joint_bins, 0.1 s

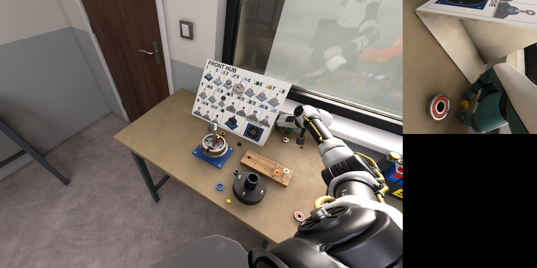R joints 15 56 55 76 -46 -73, 436 -693 15, 18 -40 -90, 90 44 -1, 12, tips 15 27 125, 15 65 125, 6 44 74, -10 40 66, -21 39 60. Torso joints 400. Base. Head -27 46. Camera 67 -43 653, 61 -31 -73, -45 -89 0

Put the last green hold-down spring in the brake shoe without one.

128 128 128 128 128 128 8 128 128 128 128 128 128 128 128 128 128 128 128 128 128 128 128 128 128 128 128 128
